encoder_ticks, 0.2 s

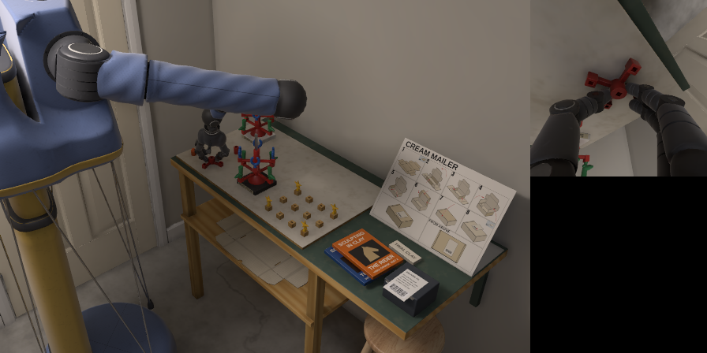R joints 77 22 -114 111 -40 -27 27, 586 126 42, 13 39 -91, -77 62 15, 25, tips 0 -23 177, 15 20 178, -15 29 178. Torso joints 884. Base. Camera -224 -1682 1300, 42 71 -57, 86 -51 -1
2923,2294,748,3314,1589,1745,2356,25,0,-23,177,15,20,178,-15,29,178,884,0,0,2048

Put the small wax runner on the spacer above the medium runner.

2936,2299,755,3329,1576,1749,2371,10,0,-15,175,15,7,173,-15,29,178,884,0,0,2048
